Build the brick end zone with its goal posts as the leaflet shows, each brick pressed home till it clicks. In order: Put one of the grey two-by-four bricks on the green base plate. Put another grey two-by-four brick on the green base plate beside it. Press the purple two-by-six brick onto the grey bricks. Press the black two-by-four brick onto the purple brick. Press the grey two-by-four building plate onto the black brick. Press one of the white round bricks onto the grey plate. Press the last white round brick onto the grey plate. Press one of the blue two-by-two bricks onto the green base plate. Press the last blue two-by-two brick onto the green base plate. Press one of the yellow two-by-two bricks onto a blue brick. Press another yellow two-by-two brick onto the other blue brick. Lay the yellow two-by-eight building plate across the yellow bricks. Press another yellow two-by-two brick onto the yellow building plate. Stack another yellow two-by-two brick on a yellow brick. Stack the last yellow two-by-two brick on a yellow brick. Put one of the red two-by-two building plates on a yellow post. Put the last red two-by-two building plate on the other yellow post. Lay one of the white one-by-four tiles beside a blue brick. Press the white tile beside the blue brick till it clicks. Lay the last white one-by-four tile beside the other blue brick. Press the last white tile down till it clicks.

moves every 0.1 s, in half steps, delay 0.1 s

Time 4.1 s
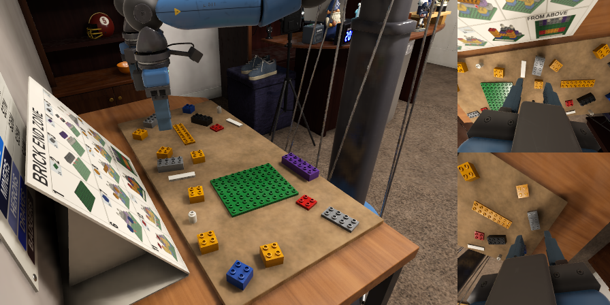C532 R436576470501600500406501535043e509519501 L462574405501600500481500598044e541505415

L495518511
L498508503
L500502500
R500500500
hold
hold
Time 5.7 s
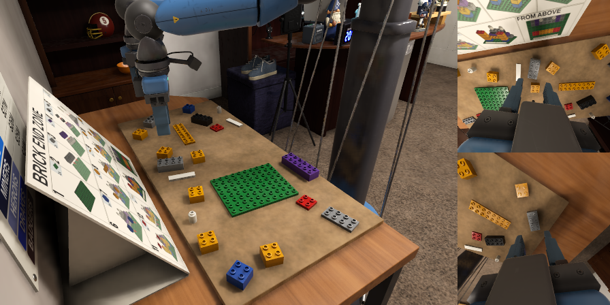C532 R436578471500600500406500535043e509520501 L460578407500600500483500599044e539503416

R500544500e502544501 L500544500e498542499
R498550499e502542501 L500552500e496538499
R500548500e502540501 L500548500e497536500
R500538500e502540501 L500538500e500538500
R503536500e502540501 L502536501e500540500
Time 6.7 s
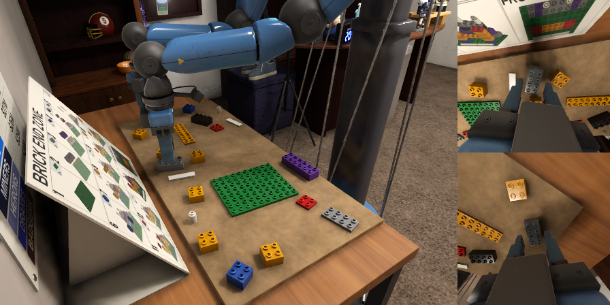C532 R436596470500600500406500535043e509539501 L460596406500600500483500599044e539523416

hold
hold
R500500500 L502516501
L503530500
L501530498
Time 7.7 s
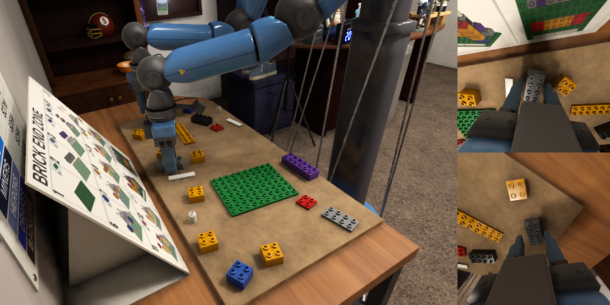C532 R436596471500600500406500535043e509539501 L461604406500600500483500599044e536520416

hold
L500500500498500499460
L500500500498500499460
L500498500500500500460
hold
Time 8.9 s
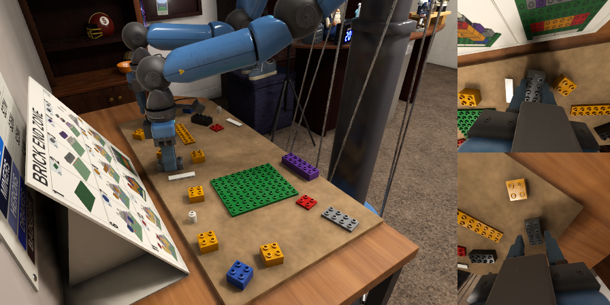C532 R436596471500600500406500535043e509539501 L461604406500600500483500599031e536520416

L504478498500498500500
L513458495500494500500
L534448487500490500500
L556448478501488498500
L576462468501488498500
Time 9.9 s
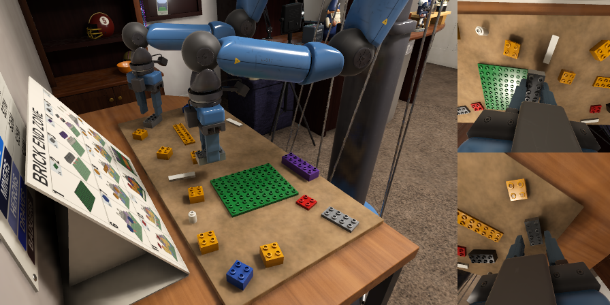C532 R436596470500600500406500535043e509539501 L490591394500600500465500594031e565540414

L544526482500492500500
L521528490
L508524496
L503518500
L500512500
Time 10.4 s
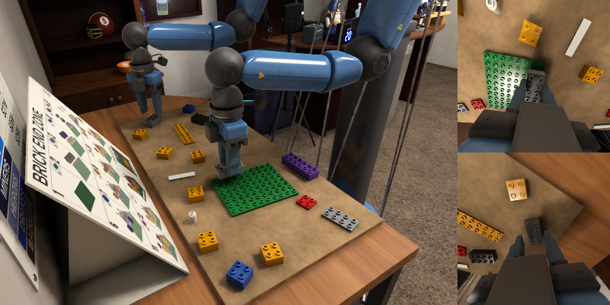C532 R436596471500600500406500535043e509539501 L498598391500600500460500592031e574544415

L500506500
hold
hold
L502508501
L504516501
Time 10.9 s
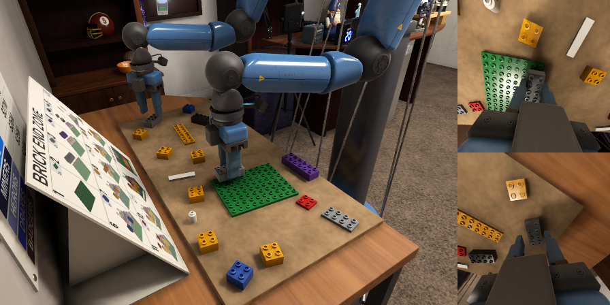C532 R436596471500600500406500535043e509539501 L498599391500600500460500592031e574544415

L504514501
L503506502
hold
L506508502
L504524501
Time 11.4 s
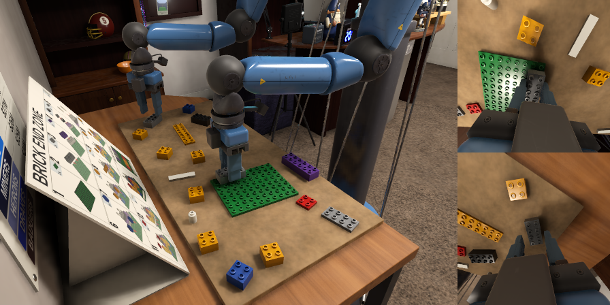C532 R436596471500600500406500535043e509539501 L499601391500600500460500592031e575544415

L504538501
L504542501
hold
hold
hold
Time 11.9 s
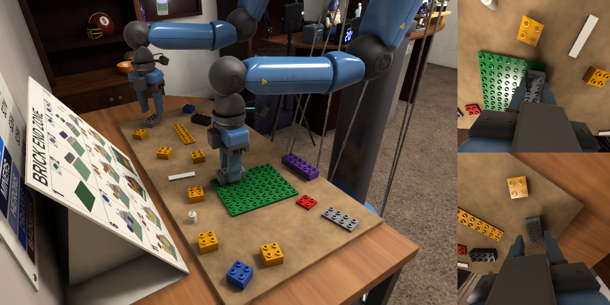C532 R437596471500600500406500535043e510539501 L499602391499600499460500592031e575544415

L504520501
L503506502
L503504502
L504502501
hold
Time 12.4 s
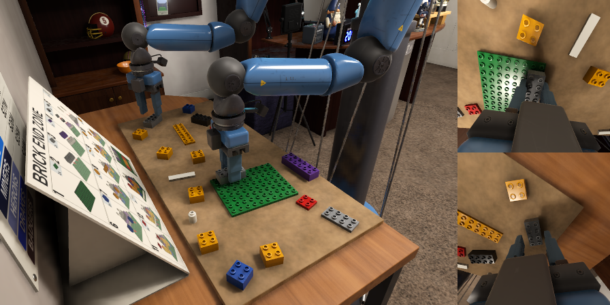C532 R436596470500600500406500535043e509539501 L499602391500600500460500592031e575544415

L503502502
L502508501
L502516501
L502528501
L502538501
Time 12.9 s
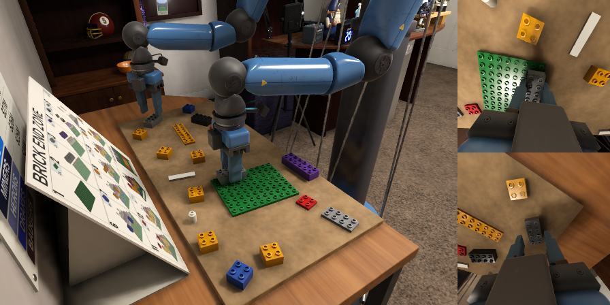C532 R436596471500600500406500535043e509539501 L499602391500600500460500592031e575544415

L503534500
hold
hold
hold
R495518497500498500500 L503518500
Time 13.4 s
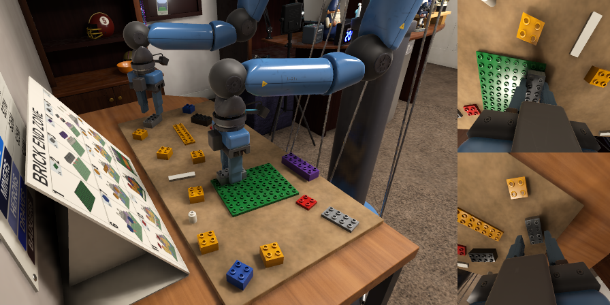C532 R436596471500600500406500535043e510539501 L499603391499600500460500592031e575544415

R493534495 L502504501
R495534497 L502500501
R498524499499500502500
R502516501
R502510501
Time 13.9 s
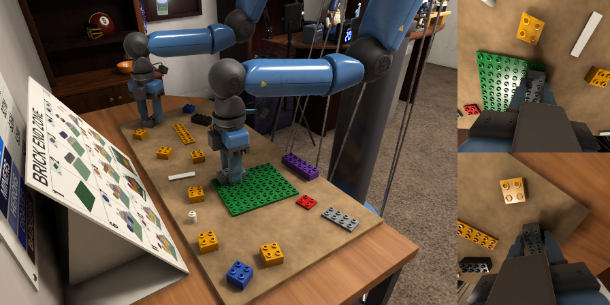C532 R435603470500600500406500534043e509539501 L499603391500600500460500592031e576544415

hold
hold
R500500500500500500460 L500500500500500500513
R500500500500500500460
R500500500500500500460
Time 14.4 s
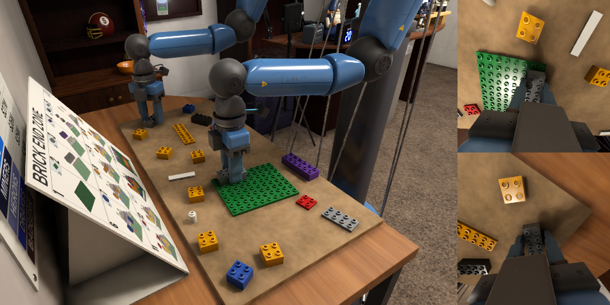C532 R435604470500600500406500534043e509539501 L499603391500600500460500592031e576544415

R500500500500500500461
hold
hold
hold
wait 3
R508482496500502500500 L500478500
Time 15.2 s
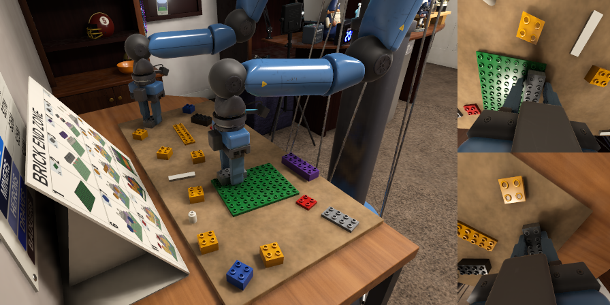C532 R435604470500600500406500534030e509539501 L499603391500600500460500592044e576544415

R516462487500506500500 L504454498500502500500
R535454468500512500500 L521442488500514500500
R553456452500518500500 L540444477500526500500
R567464442500520500500 L558458465501532498500
R572472435500520497500 L572474455501534498500
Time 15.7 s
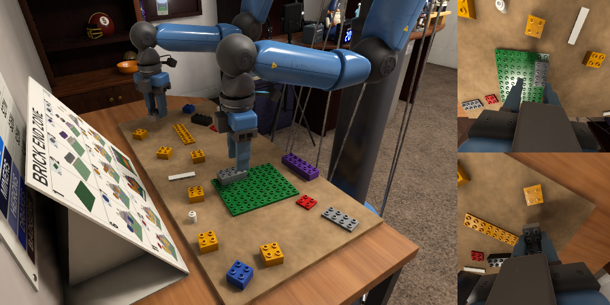C532 R442595464499600500409499542030e514541500 L503591389499600500470500595044e578545415

R573480434500520497500 L578488452500534500500
R573484434500522500500 L578496452498536499500
R573486434500522500500 L579502453498536499500
R574488432498520499500 L578506454500534500500
R574492432498520499500 L572508455500532500500
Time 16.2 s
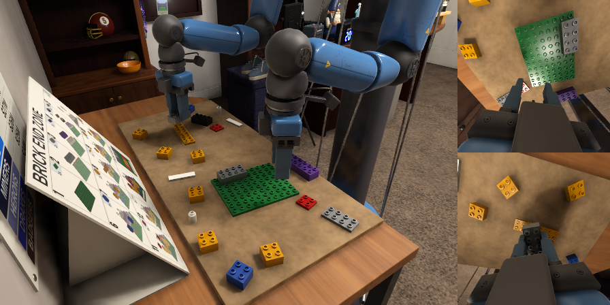C532 R465589444499600500421499561030e524543497 L527588375500600500506500600044e591548417

R574492432498520499500 L566510458498530499500
R574494432498520499500 L554512467498524499500
R572496431500522500500 L542510475498518499500
R572496431501522498500 L526510484500510497500
R574498432500520497500 L513510492
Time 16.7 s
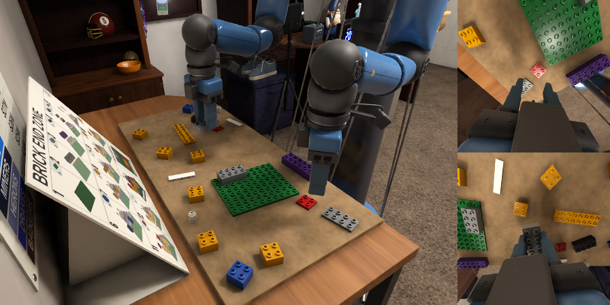C532 R485587425499600500435499576030e529543491 L542591365500600500529500596044e598548420

R574502432498520499500 L505506496500500500500
R574506432498522499500
R574510432498522499500
R572516435500520500500 L500498500
R561526445500518500500
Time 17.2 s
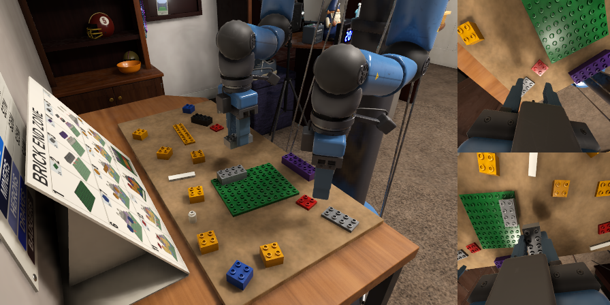C532 R506589406500600500451500587030e533540482 L543592365500600500529500596044e598548420

R545532456498514499500
R527532475498510499500
R512530489
R502522497
R500516500
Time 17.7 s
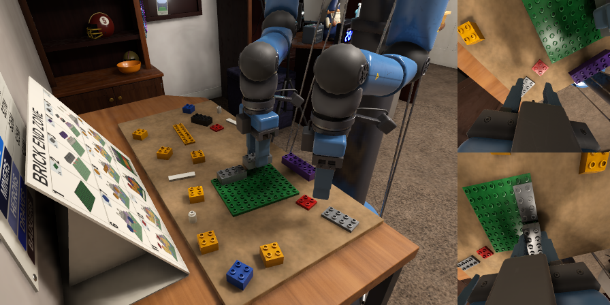C532 R515597398500600500460500592030e536538475 L543592365500600500529500596044e598548420

R500510500
R500506500
hold
hold
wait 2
R498506499500502500500
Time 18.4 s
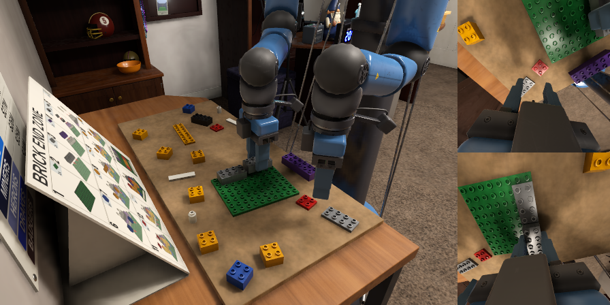C532 R515599398500600500460500591030e536538475 L543592365500600500529500596044e598548420

R497512498
R497510498
R496504499
R496502499
R497506500
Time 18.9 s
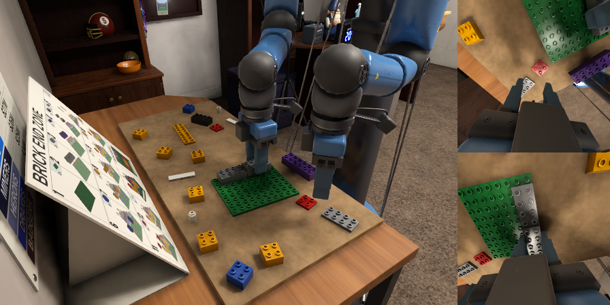C532 R514601397500600500460500592030e536537474 L543592365500600500529500596044e598548420

R498520499
R500534500
R500534500
hold
R499530502500500500500
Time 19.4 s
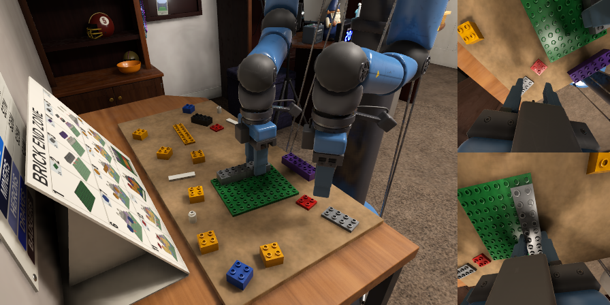C532 R514602397500600500460500592030e535536473 L543591365500600500529500596044e598548420

hold
R499528502
R499514502
R499502502500500500513
R500500500
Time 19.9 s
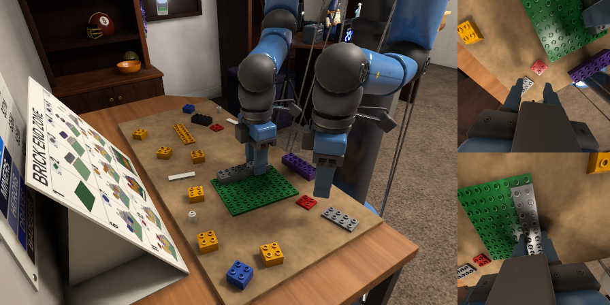C532 R514602397500600500460500592030e535537474 L543592365500600500529500596044e598548420

R500498500
hold
hold
hold
R500496500 L499500502500502500500
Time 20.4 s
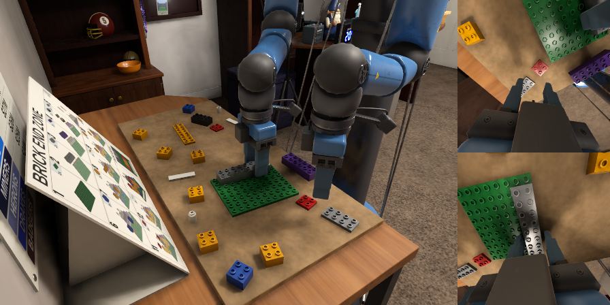C532 R514602397500600500460500592043e535537474 L543592365500600500529500596044e598548420

R500478500 L498496513500506500500
R498458506500502500500 L498492528500512500500
R485446529500514500500 L499496540500520500500
R472446554500526500500 L499500550500528500500
R462458576500532500500 L498502555500532500500
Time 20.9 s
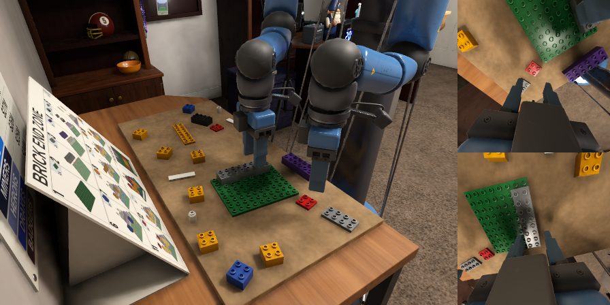C532 R512594400500600499465500594043e535538477 L542591370500600500538500593044e600549422

R454474587500534500500 L498504555500534500500
R450488592501536498500 L497508554500534500500
R451496595501536498500 L497508554500534500500
R452500593502534501500 L497508554500534500500
R452502593502534501500 L497508554502534501500
